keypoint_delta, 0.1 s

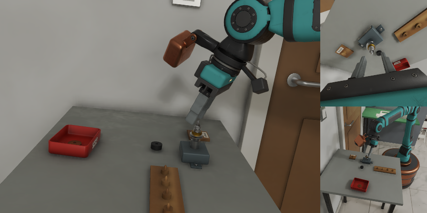R 101 192 634, -32 93 17, -47 0 -89, 42. Camera 293, 3 27 96, 99 -11 0

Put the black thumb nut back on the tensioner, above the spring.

R468503516507507484524507476
